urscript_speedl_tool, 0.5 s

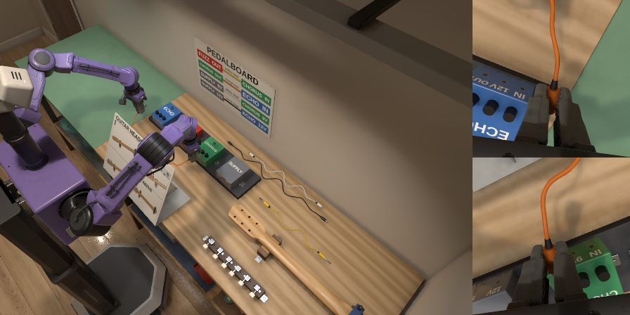R -201 1241 931, 0 100 0, -50 0 86, 13. L -476 1239 1223, 2 100 1, -84 2 55, 13. Base. Camera 2214, 0 80 60, 100 1 0

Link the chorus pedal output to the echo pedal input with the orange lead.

speedl(in_tool([0.008, -0.020, 0.041, 0.00, 0.00, -0.37]), a=5) # right
rq_move(255) # right
speedl(in_tool([0.030, -0.044, 0.042, -0.04, 0.04, 0.34]), a=5) # left
rq_move(254) # left
set_base([0.000, 0.000, 0.000])
